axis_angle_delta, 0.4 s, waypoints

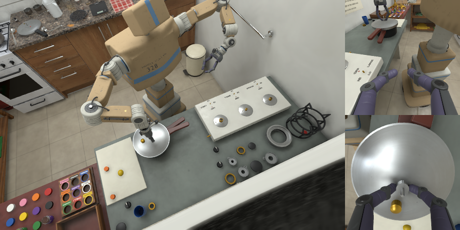R 348 -342 932, 0 0 -100, 99 -11 0, 22, tips 0 -19 146, 0 19 146. L 264 252 1005, -10 -84 -53, -99 12 0, 18, tips 0 18 146, 0 -17 147. Base. Camera 793 -440 1970, -39 26 -88, 68 73 -8

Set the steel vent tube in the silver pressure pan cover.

right position: 0.0 0.0 0.0; rotation: -0.06 0.03 1.00 0.2; gripper: 2.5; thumb: 0.0 -0.1 0.0; index: 0.0 0.2 0.0
left position: 0.0 0.0 0.0; rotation: -0.06 0.98 0.17 0.1; gripper: 1.8; thumb: 0.0 0.0 0.0; index: 0.0 0.0 0.0
